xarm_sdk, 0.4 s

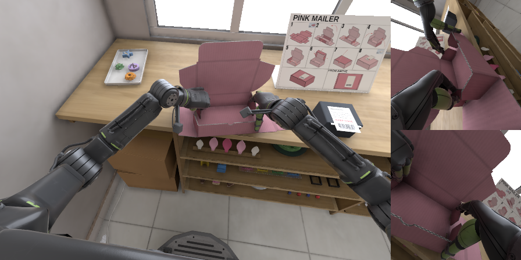R 577 -142 863, 24 3 -97, 96 14 25, 96, tips 15 -12 123, 21 106 124, 4 108 124, -12 107 121, -28 104 102. L 587 69 846, 49 10 -87, -32 95 -7, 0, tips 10 -42 124, 16 -54 126, 6 -45 63, -10 -43 56, -22 -42 51. Base. Head 8 53. Camera 90 11 1370, 60 8 -80, 14 -99 0
right.set_servo_cartesian([576.8, -142.3, 863.3, 165.8, 0.0, 98.2])
right.set_gripper_position(850)
right.move_thumb(15.0, -12.3, 123.0)
right.move_index(21.4, 106.1, 124.1)
right.move_middle(3.9, 107.5, 124.5)
right.move_ring(-12.4, 106.7, 121.3)
right.move_little(-28.3, 104.3, 102.2)
left.set_servo_cartesian([587.4, 69.4, 846.4, -175.4, 29.4, -159.3])
left.set_gripper_position(0)
left.move_thumb(10.5, -42.3, 123.9)
left.move_index(16.2, -53.8, 126.1)
left.move_middle(6.2, -45.0, 62.5)
left.move_ring(-9.9, -42.7, 56.4)
left.move_little(-22.0, -42.0, 51.3)
base.move(0.0, 0.0, 0.0)
head.move(8.1, 52.9)

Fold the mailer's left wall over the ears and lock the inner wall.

right.set_servo_cartesian([578.1, -143.0, 850.2, 167.5, -0.2, 98.1])
right.move_thumb(15.8, -10.0, 124.0)
right.move_index(21.4, 106.1, 124.2)
right.move_middle(3.9, 105.6, 126.4)
right.move_ring(-12.4, 106.8, 121.2)
right.move_little(-28.2, 104.6, 102.4)
left.set_servo_cartesian([587.8, 69.6, 844.3, -175.4, 29.8, -160.3])
left.move_thumb(10.4, -40.2, 123.9)
left.move_index(16.1, -55.1, 126.2)
left.move_middle(6.2, -45.0, 62.4)
left.move_ring(-10.1, -42.1, 55.8)
left.move_little(-21.5, -41.5, 51.4)
base.move(0.2, 0.0, 0.0)
head.move(8.2, 52.8)
